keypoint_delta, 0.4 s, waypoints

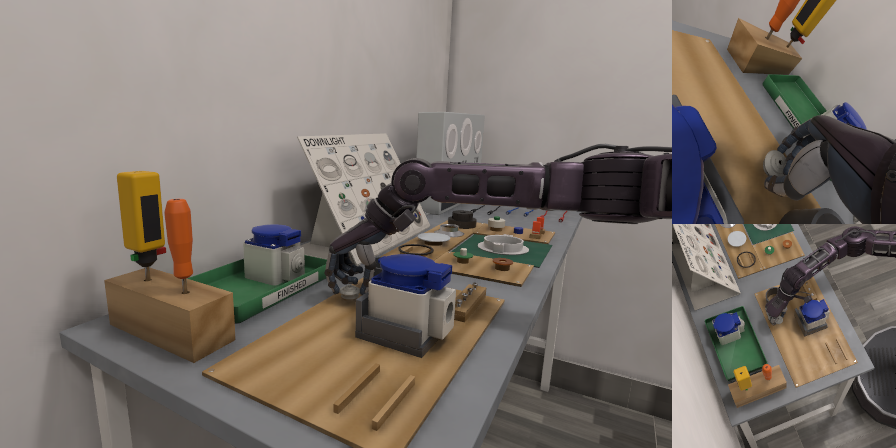R 22 257 649, 0 100 0, -97 0 23, 17, tips 13 16 104, 17 60 105, 4 33 90, -8 26 75, -17 33 79. Base. Camera 283, 0 23 97, 100 0 0

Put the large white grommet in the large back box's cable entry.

R526394454463491578492487561t501503500i500496499m500499500r500500500l501500499 B500500500
